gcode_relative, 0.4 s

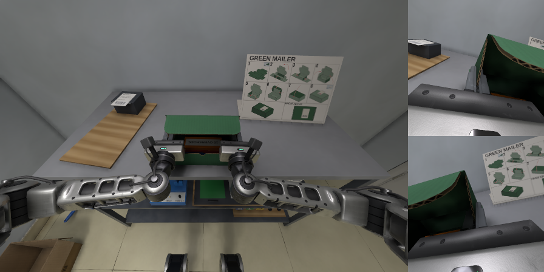R 472 -109 122, 100 -5 2, -5 -100 -2, 3. L 477 117 121, 100 0 1, 0 -100 2, 3. Base. Head 0 46. Camera 120 0 452, 70 0 -72, 0 -100 0

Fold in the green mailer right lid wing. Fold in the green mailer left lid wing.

T1 G91 G1 X-1.0 Y0.7 Z-1.0 A-0.1 B-0.4 C-0.1 S0.1
T2 G91 G1 X-0.5 Y0.2 Z-1.0 A0.0 B-0.5 C0.1 S0.0
